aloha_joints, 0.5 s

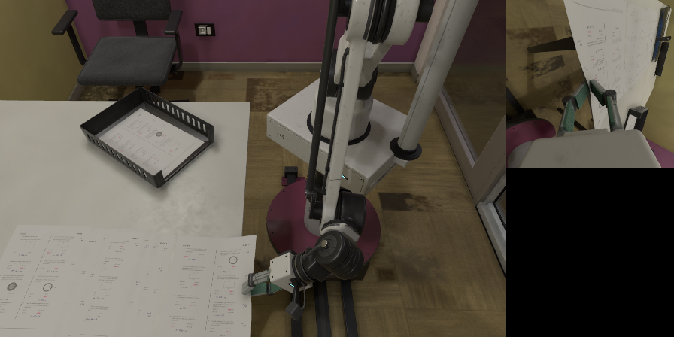R joints -35 42 163 -47 84 -5, 578 165 770, 50 -53 -68, 46 -50 73, 3. Torso joints 227. Base. Camera 826 453 1623, -45 -48 -75, -71 70 -2
[-0.612, 0.731, 2.850, -0.816, 1.464, -0.094, 0.02, 0.227, 0.000, 0.000, 0.000]

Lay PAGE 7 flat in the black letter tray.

[-0.528, 0.449, 2.546, -0.521, 1.457, -0.195, 0.00, 0.228, 0.000, 0.000, 0.000]
